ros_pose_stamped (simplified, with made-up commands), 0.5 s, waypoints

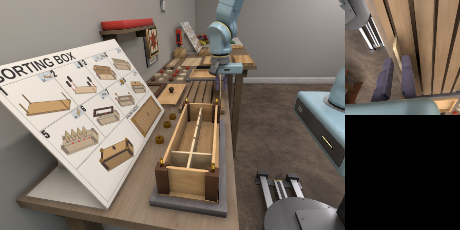R 440 -142 49, 0 0 -100, 100 0 0, 15. Base. Camera 443 574 297, 23 -86 -46, -97 -22 -7
pose: {position: {x: 0.4402, y: -0.1419, z: 0.0487}, orientation: {x: -0.709, y: -0.706, z: -0.001, w: 0.001}}
gripper: {position: 0.0150}
base: {forward: 0.0000, left: 0.0000, turn_left: 0.000}

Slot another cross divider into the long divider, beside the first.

pose: {position: {x: 0.4376, y: -0.1416, z: 0.0336}, orientation: {x: -0.708, y: -0.706, z: -0.001, w: 0.001}}
gripper: {position: 0.0000}
